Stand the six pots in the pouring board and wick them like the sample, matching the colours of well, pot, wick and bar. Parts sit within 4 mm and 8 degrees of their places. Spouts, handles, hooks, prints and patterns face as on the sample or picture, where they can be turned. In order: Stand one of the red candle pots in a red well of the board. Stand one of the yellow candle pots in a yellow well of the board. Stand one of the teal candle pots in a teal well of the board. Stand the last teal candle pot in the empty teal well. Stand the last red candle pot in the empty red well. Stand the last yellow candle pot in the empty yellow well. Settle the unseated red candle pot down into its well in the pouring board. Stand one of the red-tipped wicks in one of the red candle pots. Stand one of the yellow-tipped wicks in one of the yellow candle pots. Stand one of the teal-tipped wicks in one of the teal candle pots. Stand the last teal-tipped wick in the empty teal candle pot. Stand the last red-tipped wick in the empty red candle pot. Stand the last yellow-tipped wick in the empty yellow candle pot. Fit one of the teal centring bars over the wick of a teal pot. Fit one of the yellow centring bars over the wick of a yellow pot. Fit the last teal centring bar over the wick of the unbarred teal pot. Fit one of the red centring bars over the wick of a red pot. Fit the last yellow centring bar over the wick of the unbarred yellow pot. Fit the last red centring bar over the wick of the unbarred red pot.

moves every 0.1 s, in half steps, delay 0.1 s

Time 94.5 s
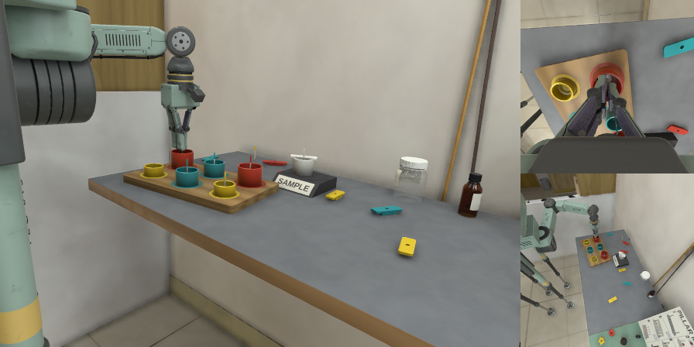C515 R445548480500600500569500572001e361493449

hold
R500500500
hold
hold
hold
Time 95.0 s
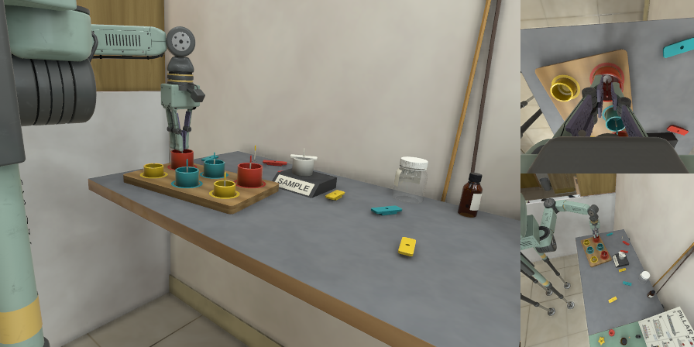C515 R445548480500600500569500572013e361493449

R500482500
R505462504500500500504
R524456521
R547462542
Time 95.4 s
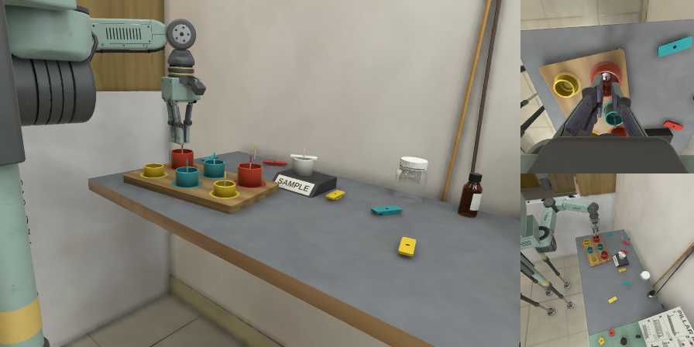C515 R446543481500600500569500572014e361491449

R567474562
R578486571
R581496574
R579500574
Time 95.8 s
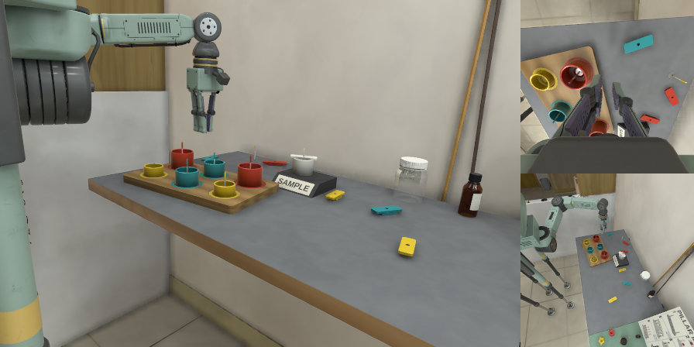C515 R461538495500600499569501572017e376488458

R581502574
R581504574
R581512574
R577518573
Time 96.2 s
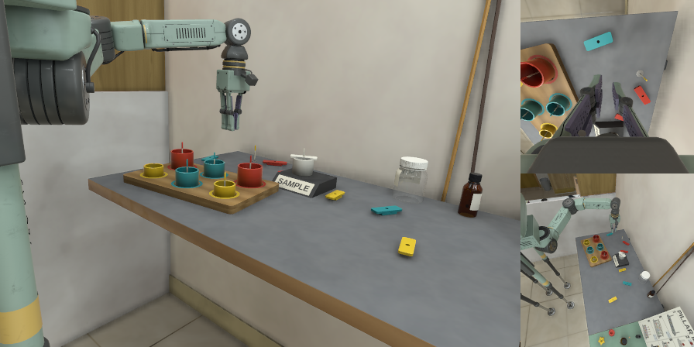C515 R478538511500600499569501572017e398488466

R566530564
R555540550
R534542532
R515534515
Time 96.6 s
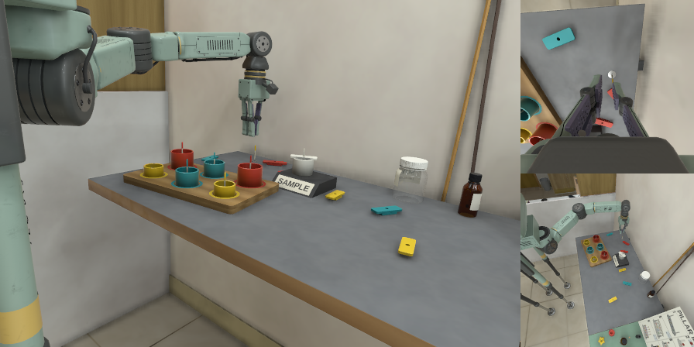C515 R491545524500600499569501572017e419493469

R504520506
hold
R499502502
hold
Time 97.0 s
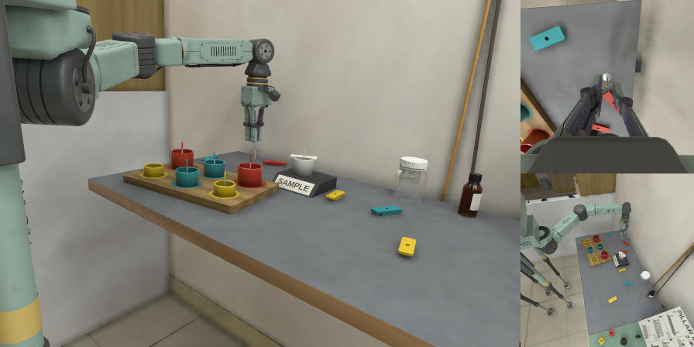C515 R492548525500600500569500572017e421495470

R500504500
R500516500500502500500
R500528500500504500500
R500532500500504500500
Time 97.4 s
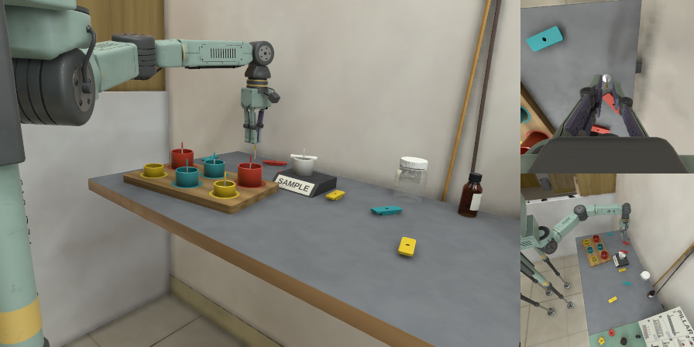C515 R492551525500600500570500572017e421496470

R498528499
R499520502
R500512500500500500483
R500506500500498500500
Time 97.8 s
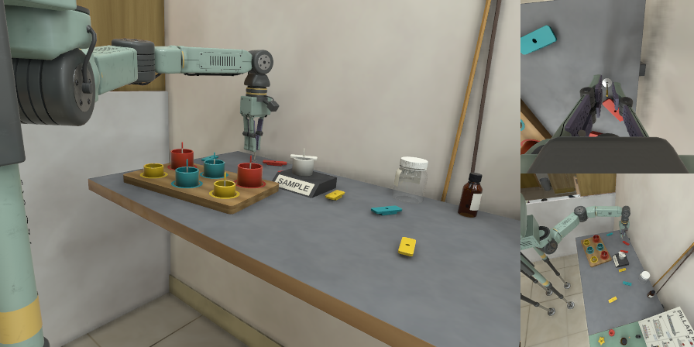C515 R492556525500600500571500571017e420499470

R500502500500494500500
hold
hold
hold
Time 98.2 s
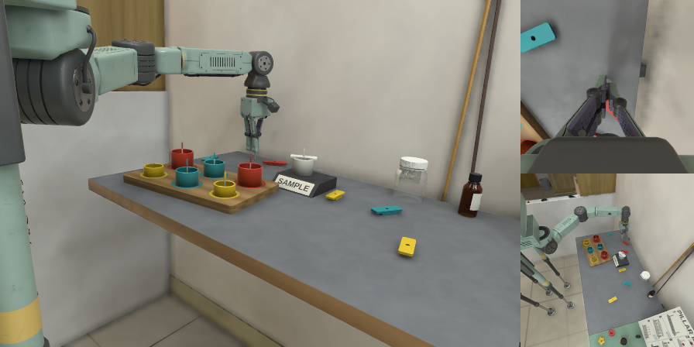C515 R492557525500600500569500573002e420499470

R499480497
R496458489
R488440468
R478436445
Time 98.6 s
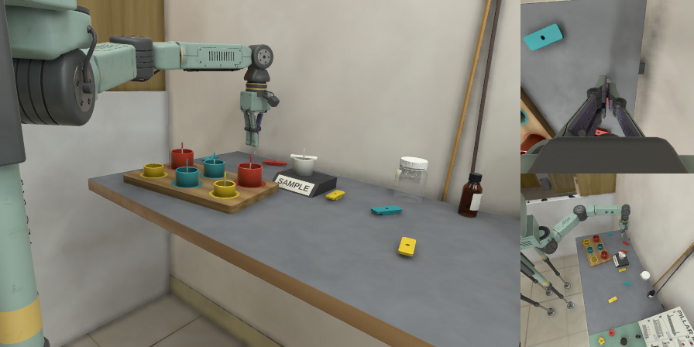C515 R492551523500600501569500572002e420497470

R466442422
R458456410
R452468405
R447476405
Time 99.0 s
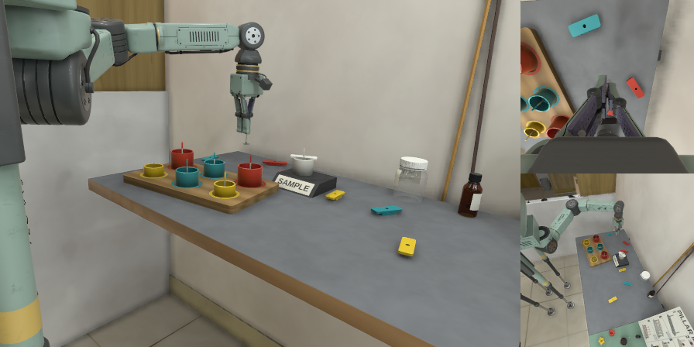C515 R484539506500600502569499572001e405489468

R440482407
R433486408
R424490415
R419494421
